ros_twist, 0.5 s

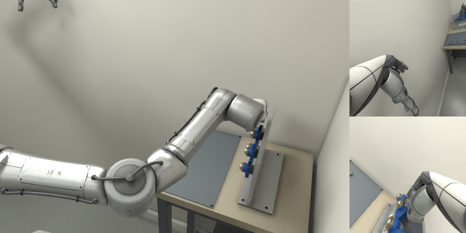R 882 -329 174, 36 6 -93, 71 63 32, 0, tips 22 47 87, 19 49 134, 7 47 80, -11 43 72. L 395 404 451, 0 0 -100, -100 0 0, 104, tips 9 10 133, 25 -112 135, 6 -113 135, -11 -113 131. Base. Camera 280 -862 758, 40 71 -58, 87 -49 0

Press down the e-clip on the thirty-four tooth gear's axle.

right_twist: {linear: {x: 0.004, y: -0.004, z: -0.018}, angular: {x: 0.01, y: -0.02, z: 0.00}}
right_gripper: {position: 0.000}
right_thumb: {thumb_x: 0.000, thumb_y: 0.000, thumb_z: 0.000}
right_index: {index_x: 0.000, index_y: 0.000, index_z: 0.000}
right_middle: {middle_x: 0.000, middle_y: 0.000, middle_z: 0.000}
right_ring: {ring_x: 0.000, ring_y: 0.000, ring_z: 0.000}
left_twist: {linear: {x: 0.000, y: 0.000, z: 0.000}, angular: {x: 0.00, y: 0.00, z: 0.00}}
left_gripper: {position: 0.104}
left_thumb: {thumb_x: 0.000, thumb_y: 0.000, thumb_z: 0.000}
left_index: {index_x: 0.000, index_y: 0.000, index_z: 0.000}
left_middle: {middle_x: 0.000, middle_y: 0.000, middle_z: 0.000}
left_ring: {ring_x: 0.000, ring_y: 0.000, ring_z: 0.000}
cmd_vel: {linear: {x: 0.000, y: 0.000}, angular: {z: 0.000}}
